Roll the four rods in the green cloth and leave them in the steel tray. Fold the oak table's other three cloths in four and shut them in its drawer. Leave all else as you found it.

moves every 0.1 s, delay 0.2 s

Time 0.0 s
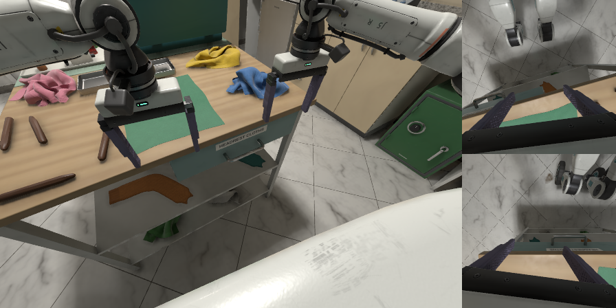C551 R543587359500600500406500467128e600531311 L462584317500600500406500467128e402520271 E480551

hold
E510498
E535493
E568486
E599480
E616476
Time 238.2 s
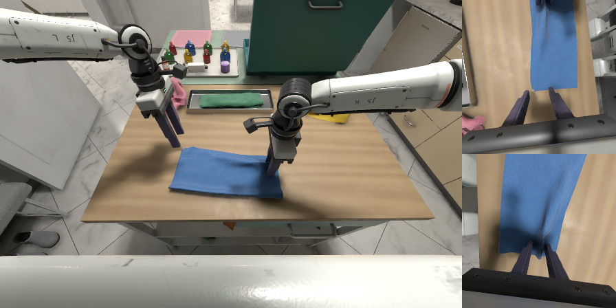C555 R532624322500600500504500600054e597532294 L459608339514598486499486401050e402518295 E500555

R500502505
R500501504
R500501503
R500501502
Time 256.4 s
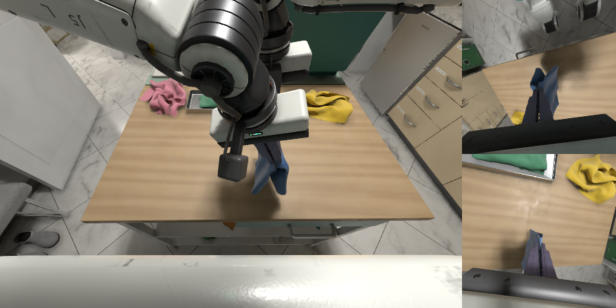C555 R530581328521598500598479493005e583507295 L529580301544588518410541515003e427501297 E500555

R549499498500499494500 L551499498498502485500
R549499498500499494500 L550499498498502485500
R548499499499498494500 L549499497499501486500
R547499498499498494500 L547499497499501487500e525518506
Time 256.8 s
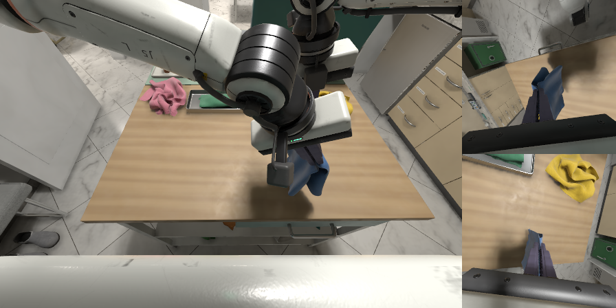C555 R551580326529596500596471496005e596507288 L551580300561578514421559515003e437508301 E500555

R544499498500499494500 L545499498499501487500e523519505
R539499499500499495500 L541499498499501488500
R535500499500499496500 L536499498499501490500
R530500499500499496500 L530499498499501491500
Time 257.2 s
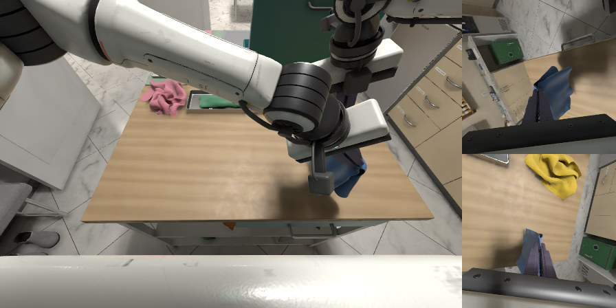C555 R571580325537593500593463498005e607508281 L570580299575566512433573515003e448517303 E500555

R523499499500499497500 L523499499499501493500
R512499500500500498500 L513500500499501496500
hold
hold
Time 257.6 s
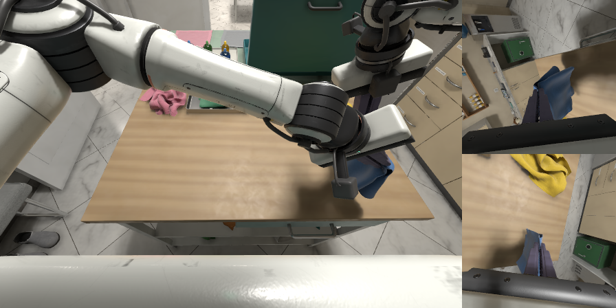C555 R581580324540592500592460499005e611510277 L581579298581558509441579514003e454524304 E500555

L499500499
hold
hold
hold
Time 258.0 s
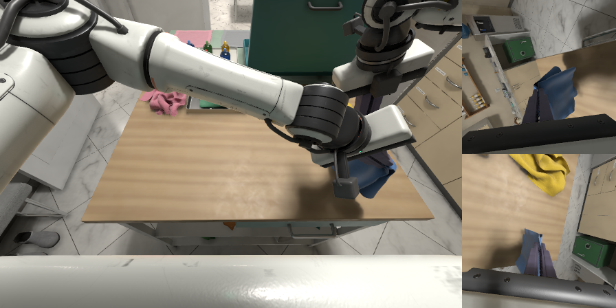C555 R581580324541591500591459499005e611510277 L581579298581558509441579514003e454524304 E500555

hold
hold
hold
hold
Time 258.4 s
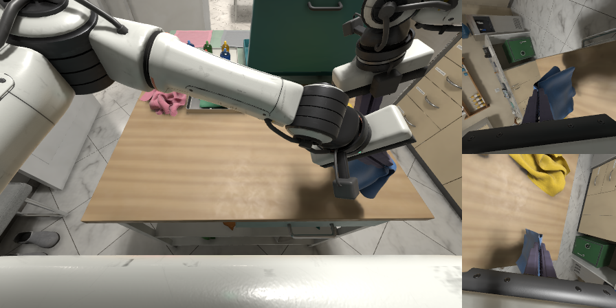C555 R581580324541591499591459499005e611510277 L581579298581558509441579514003e454524304 E500555

hold
hold
hold
hold
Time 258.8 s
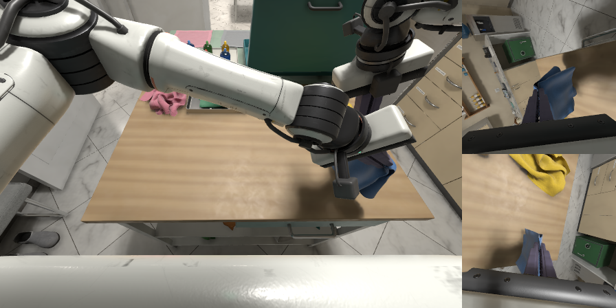C555 R581580324541591499591459499005e611510277 L581579298581558509441579514003e454524304 E500555

hold
hold
hold
hold
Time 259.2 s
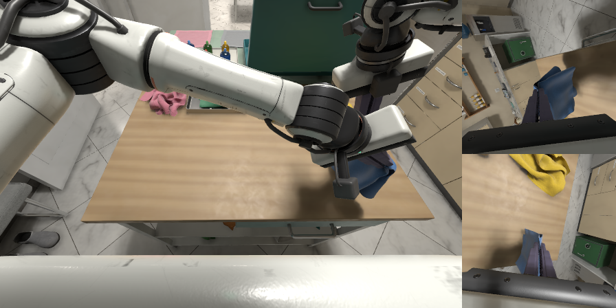C555 R581580324541591499591459499005e611510277 L581579298581558509441579514003e454524304 E500555

hold
R496504500 L496504500
R492509500500500499500 L492509500500500500500
R488512501500500498500e489499510 L488513500500500501500
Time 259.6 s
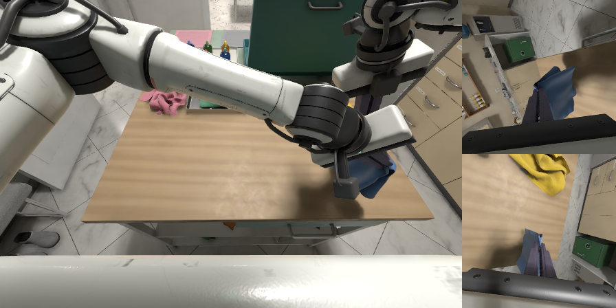C555 R580581324541591499591459499005e611510278 L580580298581558509441579514003e453524304 E500555

R486513501e487499511 L486515500500500502500
R485514500500500499500 L486515499500500502500
R484515500500500498500 L485515499
R483515500 L482515500500500502500
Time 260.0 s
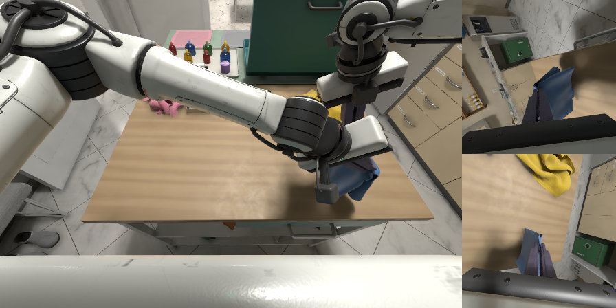C555 R575586324543590499590457499005e606510283 L574586298579560510439578515003e449528305 E500555

R481514500500499498500 L480515500500500503500
R479514500500500498495 L480515499500499504500
R478515500501500498500 L479515499499499504500
R478517500501500498500 L478517500499500504500e488498500
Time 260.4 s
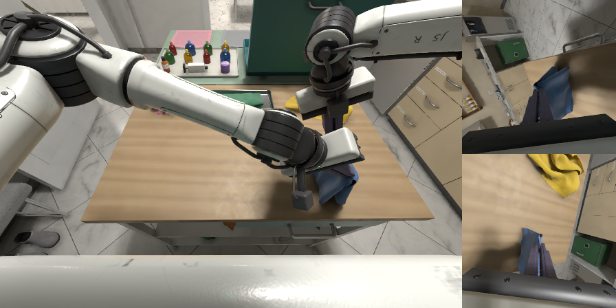C555 R566593325546589499589454499005e598512290 L566593298577563511436575514003e443531306 E500555

R478518500500500497500 L478519500500500504500
R478520500500500497500 L478520500500499504500
R478521501500499497500 L479521500500499505500
R480521500500499497500 L480521499500499505500
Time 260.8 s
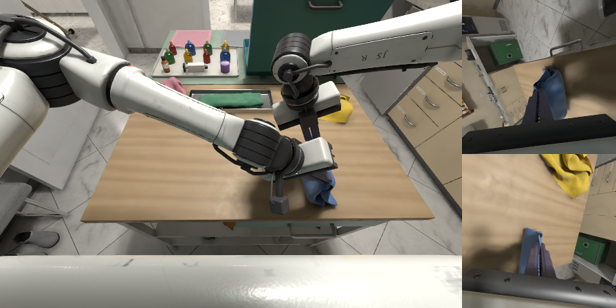C555 R556601325550587499587450499004e587516296 L556601298573568511431572513003e437532306 E500555

R481520500501500497500 L481520499500499505500
R482520500501500497500 L481520500500499505500
R483519500500500497500 L483519500499500506500
R484519500500500497500 L484519499499500506500
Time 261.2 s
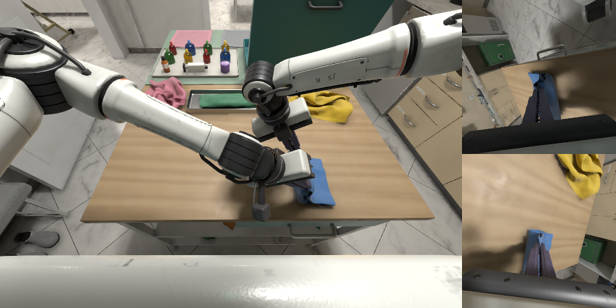C555 R548610325554584499584446499004e575523301 L547610299567573513426566512003e433534306 E500555

R485519500500500497500 L485518499500499506500
R487516500 L487515500500499505500e502498500
R490512501501499498500 L490512500500499504500
R495507501 L495507500500500503500
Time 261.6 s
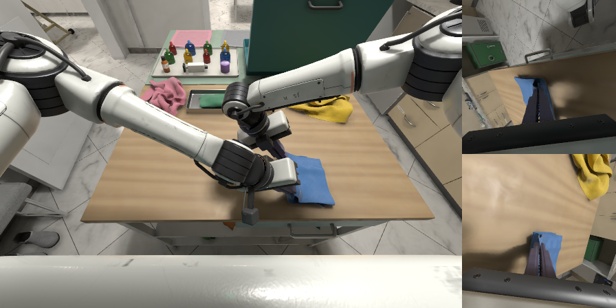C555 R541618325558582499582442499004e566529304 L541618298561578513421560511003e433534306 E500555

R499503500
hold
hold
hold
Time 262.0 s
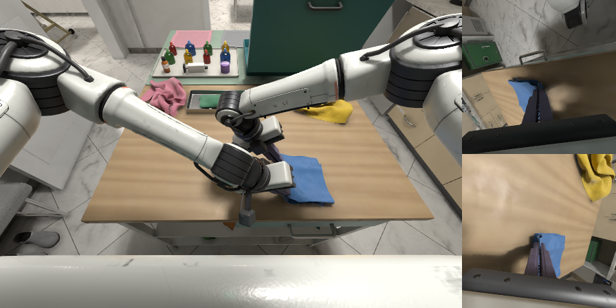C555 R540620325559581500581441499004e563531304 L539620299559580513419558511003e433534306 E500555

R496500500500500499500 L496501499500500499500
R491502500500500498500 L490502499500500497500
R487503500500500496500 L486503500500500496500
R487503500500500496500 L486503500500501497500
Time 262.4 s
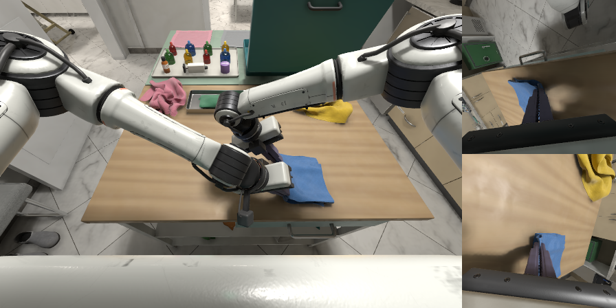C555 R538621325560580499580440499004e560532304 L537620299560579514420559511003e430536306 E500555

R489503500500500497500 L487503499500501497500
R491503500500500498500 L490503499
L494502499
L498501499499500500500
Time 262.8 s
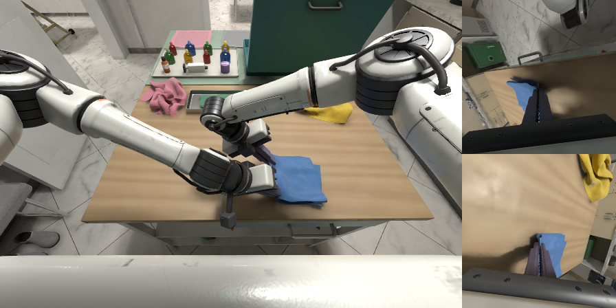C555 R533622325564577499577436499004e553535304 L532621299564575513423563512003e422540305 E500555

hold
R500500501
hold
R500500501500500500510 L500501500500501500510
hold
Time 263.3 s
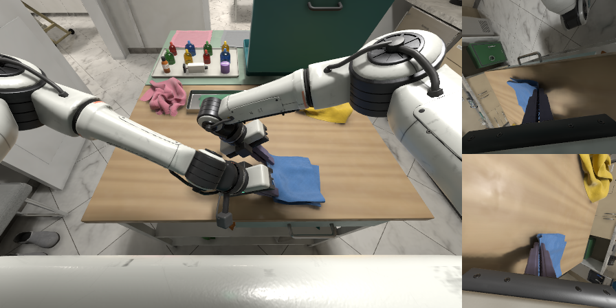C555 R533622325564577499577436499004e552535304 L531621299564575513424563511003e421540304 E500555

hold
R500501500
hold
hold
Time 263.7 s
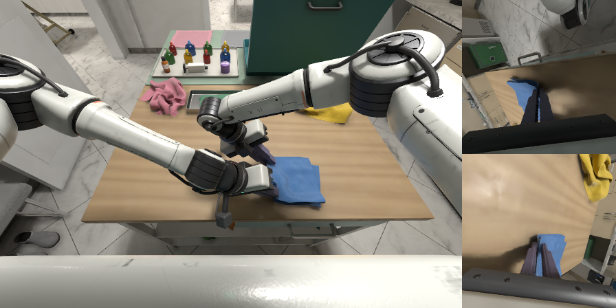C555 R533622325564577499577436499014e552535304 L531621298565575512424563512013e421540304 E500555

R499499500 L499499501
R496496500 L497496501
R492492500500500500504 L494492500500500500504
R488488500 L491488500
R487486500500500499506 L489487500500500500506
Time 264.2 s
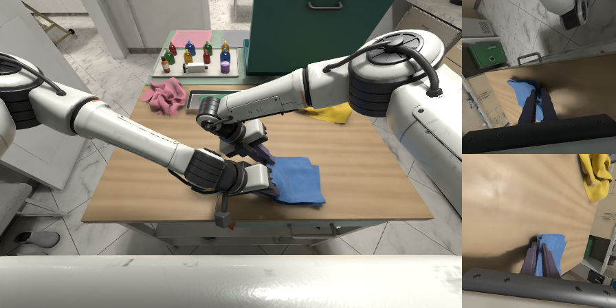C555 R531621325564577499577436499014e551534304 L530620298564575512424563512013e419538304 E500555

R489486500 L488487500
R492486500500500500503 L486487500500499500503
R496487501499499502500 L484486500499498501500
R500487502498497503503 L481486501498498501504e486479492
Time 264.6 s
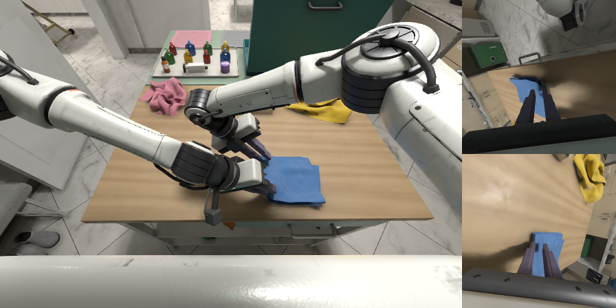C555 R526615325565576499576435499023e547532304 L525615299565575512424563512022e413532302 E500555

R504487505497495506500 L478487501497496502500e485476491
R507488507496494509503 L475487501495493503500e484476489
R509489509495492511500 L473487501494491504500e483476487
R510489510494491511500 L472487502493490504505e483476485
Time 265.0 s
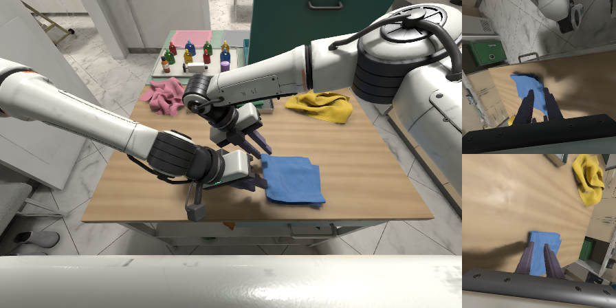C555 R527609327559581500581441506029e555526304 L516609299562577513422562505026e406523298 E500555

R510489511494490512500 L472488502493490504500
R511490511494489513505 L472489502493490504503
R512491511495489513500 L473490502493489505500
R511492511495489513503 L474490502493489505503
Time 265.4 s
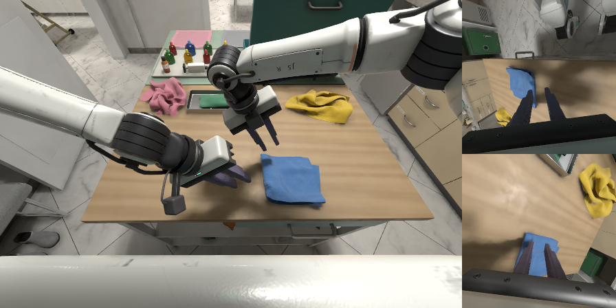C555 R531604331543590500588458523034e571522302 L504603300555582514419557487034e398513291 E500555

R511492511496489512500 L474490502494489505500
R510492511497489512503 L475490501495489504503e488487483
R509493509498490511500 L479492501495490503500e490490485
R507494507498492508500 L483493501496492503500e491495489
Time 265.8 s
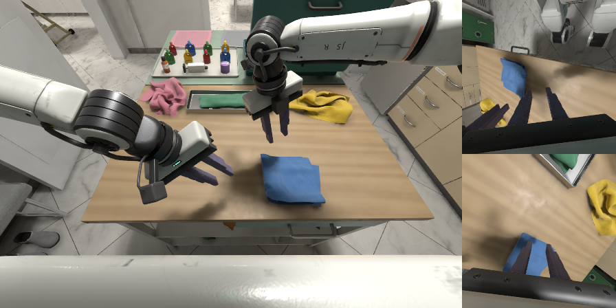C555 R536600336524597500589478540040e585522298 L492598301547587515419549468040e391507284 E500555

R504497504499496504500 L490496501498496502500
hold
R500500500500500500500
hold
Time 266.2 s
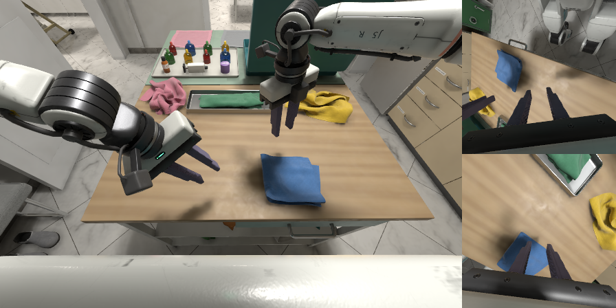C555 R539598338514599500586488549040e591522296 L486595301543589515421545458040e388506281 E500555

R500500501501499500500
R502501507504497499500
R505502514507495497500
R506502519510492495500
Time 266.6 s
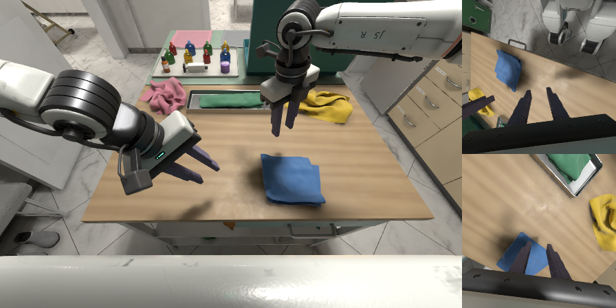C555 R539598340515599503585486551040e591522296 L486595302543589515421545458040e389506281 E500555

R506502523511491494497e497494500
R507503526512491493500
R508504527513490492500
R509504527514491491500
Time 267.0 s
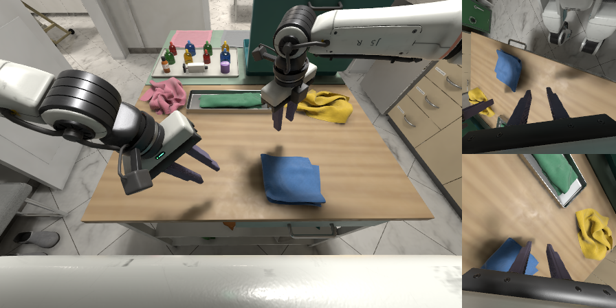C555 R542599350522595521576470557040e590520296 L486595302543589515421545458040e389506281 E500555

R509504527513492491500
R509504525512493492500
R509504523511494492500
R509506522509495492500
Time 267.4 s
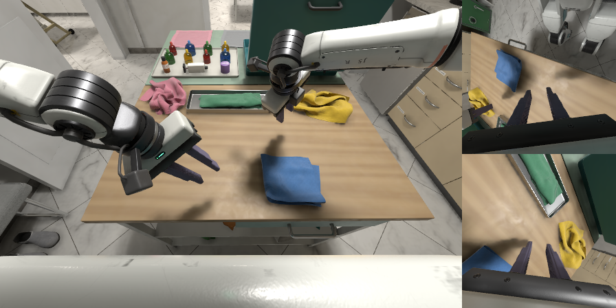C555 R546601361531586542563449559037e588521297 L486595301543589515421545458040e389506281 E500555

R510508521508496492497
R510511521508496492497
R511512521508497492497
R512514521507498492500
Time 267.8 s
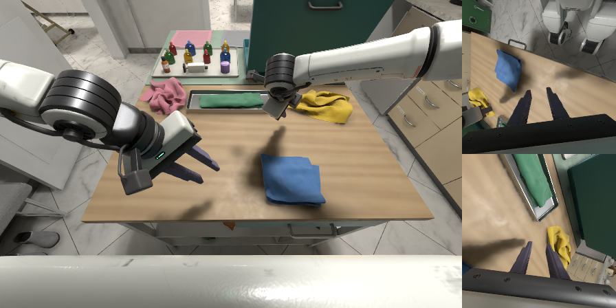C555 R551605371538575554551434555037e585524299 L486595301543589515421545458040e389506281 E500555

R511515520507498492500
R512515519507498492500
R511514518506499493500
R510514516505499494500
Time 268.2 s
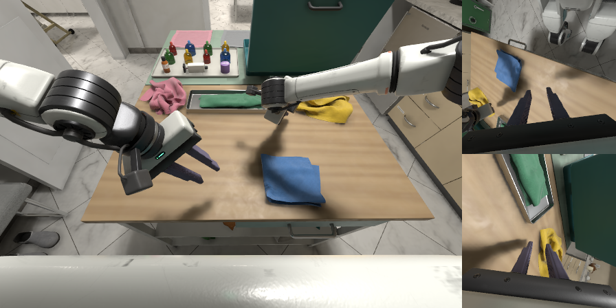C555 R556611380545564563541423549034e580530301 L486595301543589515421545458040e389506281 E500555

R509513514505499494500
R508511513504499495500
R506508510503500496500
R503504505
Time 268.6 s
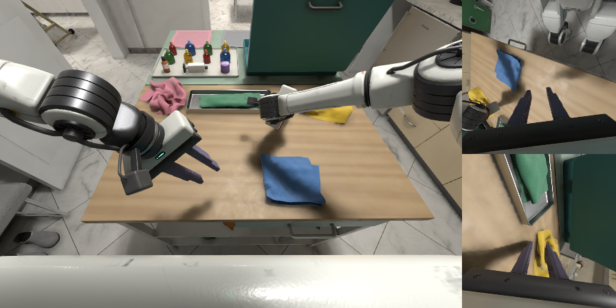C555 R561617387550555567533416544034e575537303 L486595301543589515421545458040e389506281 E500555

hold
hold
R502502501
R503503504
R504503505
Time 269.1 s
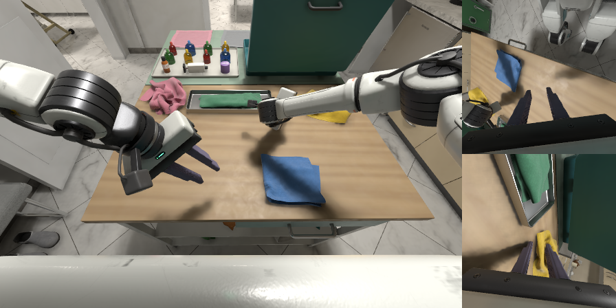C555 R561618388551553568531415543034e574539303 L486595301543589515421545458040e389506281 E500555

R504501506
R506501508
R507501509
R506501508
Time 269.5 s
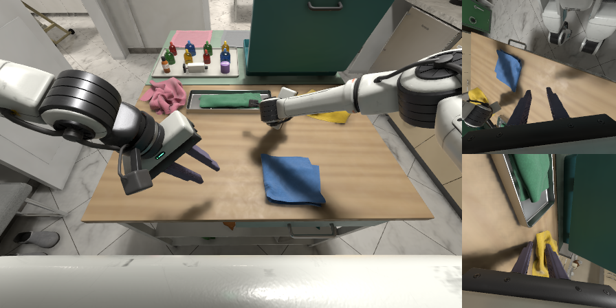C555 R563619390551553568532415543034e574540303 L486595302543589515421545458040e389506281 E500555

R506501507
R503501504
hold
hold
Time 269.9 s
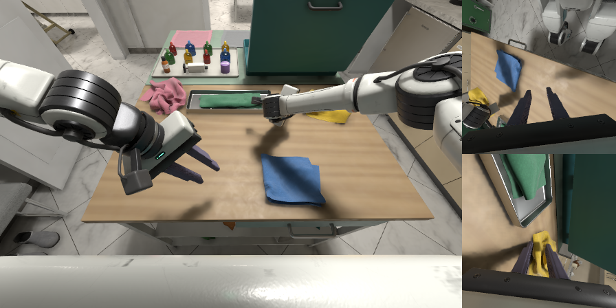C555 R565619393551553568532415543034e574540303 L486595302543589515421545458040e389506281 E500555

R503501503
R505501506
R506501507
R505501507
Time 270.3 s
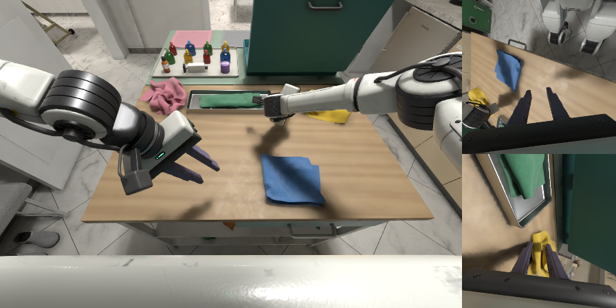C555 R566619394551553568532415543034e574541303 L486595302543589515421545458040e389506281 E500555

R503501509
R501501509
R500501509
R500500508
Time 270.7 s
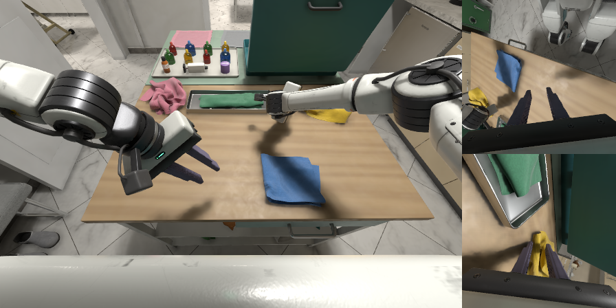C555 R568619398551553568532415543034e573542303 L486595302543589515421545458040e389506281 E500555

hold
hold
R499500501
hold
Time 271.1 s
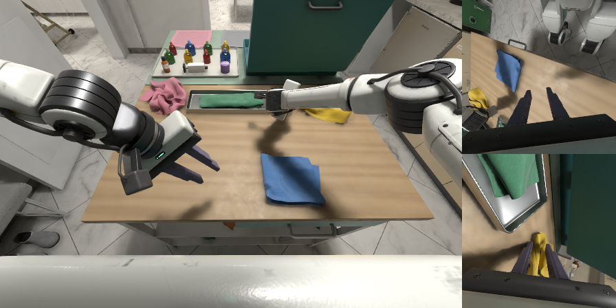C555 R568619400551553568532415543034e572543303 L486595301543589515421545458040e389506281 E500555

hold
R501501501500500500493
R502501502500500500484
R502501502
R502501502
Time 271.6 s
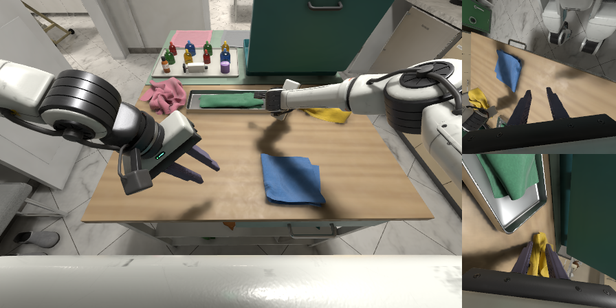C555 R568619400551553568531415543034e572543303 L486595302543589515421545458040e389506281 E500555

hold
hold
R500500501500500500491
R500500501500500500491
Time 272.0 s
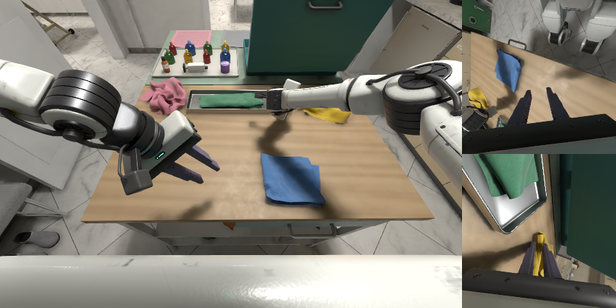C555 R569619401551553568532415543018e571543303 L486595301543589515421545458040e389506281 E500555

R500500500500500500495
hold
R500498499
R498491496e503489500
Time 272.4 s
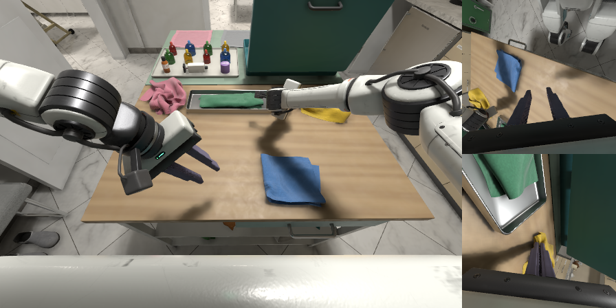C555 R568619401551553568532415543002e571543303 L486595301543589515421545458040e389506281 E500555

R495483493e505482500
R493477490
R493475489500500500500
R494476490
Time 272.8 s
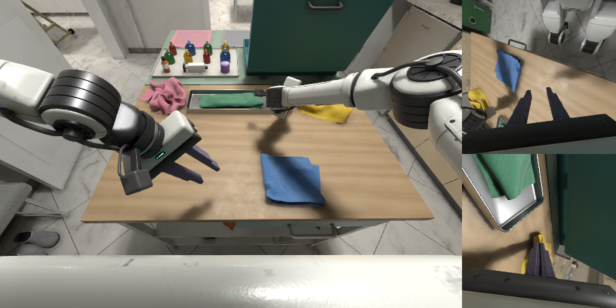C555 R567613399551553568531415543002e574537303 L486595301543589515421545458040e388506281 E500555

R495481492
R497490495
hold
R500500500
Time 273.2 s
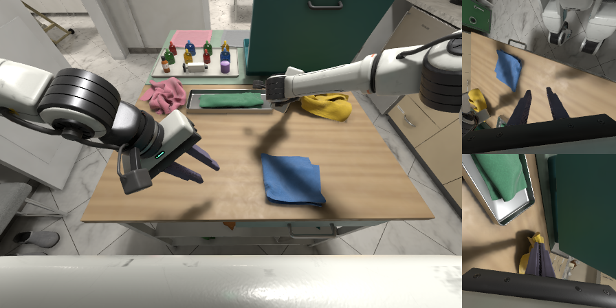C555 R564604395550553568531415543002e576530302 L486595302543589515421545458040e388506281 E500555

hold
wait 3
R500498500
R501488498499498501500 L499499501499498498500
R502477496499496502500 L497497503498497496500
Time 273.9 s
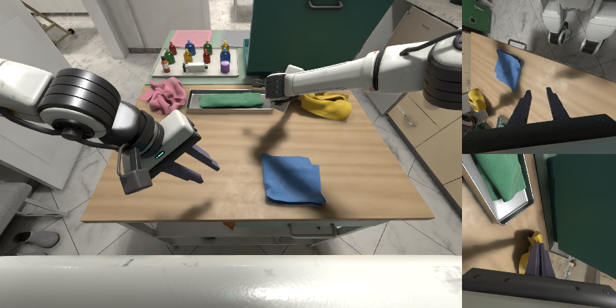C555 R564604394551553568531415543002e576530302 L486595301543589515421545458040e388506281 E500555

R503468494498494502500 L496496503497496495500
R505463494498493502500 L496495504496495494500
R506459493498492502500e527469483 L496495505495495494500
R505456492497492502500 L495495505495495493500
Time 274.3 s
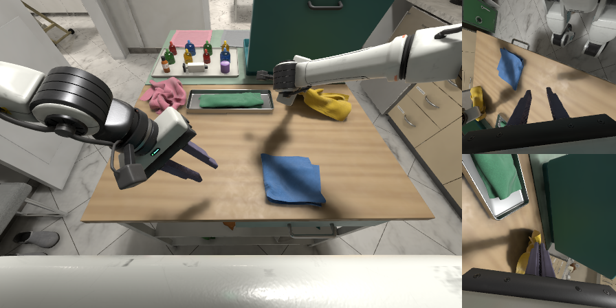C555 R565593392544555571530417546002e586520298 L485594303547587514426548452040e383509277 E500555

R505453492497492503500 L495494505495495492500
R505452491498491503500 L495494505495495492500
R505452490498490503500 L495494506494494492500
R504452490498490503500 L494494506493494492500
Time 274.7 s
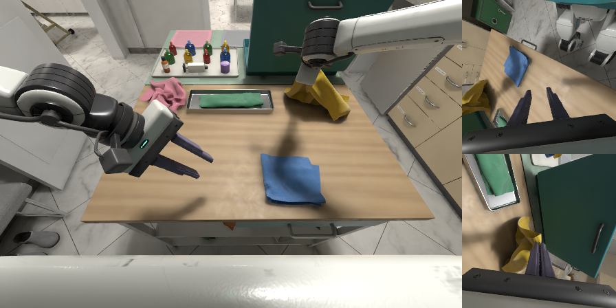C555 R568573389532559574527420553002e599508287 L482592305556582511436551443040e377515272 E500555

R503454490498490503500e520484475 L493493506493494492500
R501456489497490503500 L494493506493494491497
R499455488497490504500 L494493506492494491500
R497454488497490504500 L493493506492494491500
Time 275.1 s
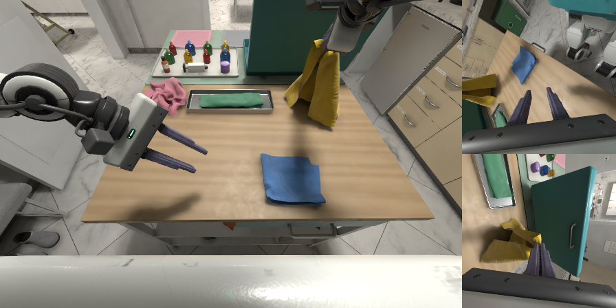C555 R569552384518563576522422559002e608502276 L480589308565576508448552432040e371521266 E500555

R494453486496489504500 L493492507492494491500
R490452485496488504500 L493493507491494491500
R488455483495488504500 L494493506491494491500
R486460482495489505500e497489494 L494493507491494491500
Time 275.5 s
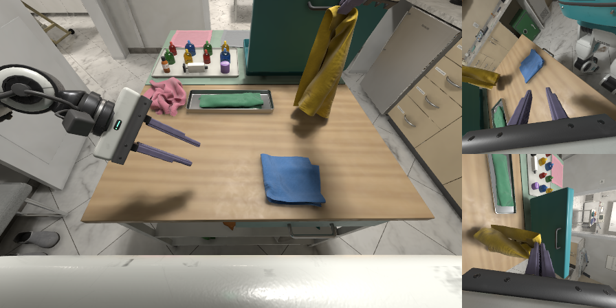C555 R567531378501567574517427566002e612498269 L477585311574567506462549421037e368526261 E500555

R485468481495490505500 L493492507490495491500
R484477481495490505500 L493492506490495491500
R482486480494491506500 L494493506490495491500
R479492477494492506500 L494493507490495491500
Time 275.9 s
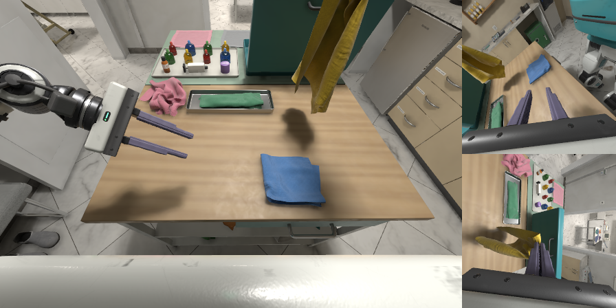C555 R560515370484572568510433574002e611495267 L474582314582557503475540412037e367530259 E500555

R475495474493492506500 L494493507491496492500
R472496472492492506500 L494494506491496492500
R468496471491493507500 L494494506491496492500
R465497470491494507500 L494494505491497493500
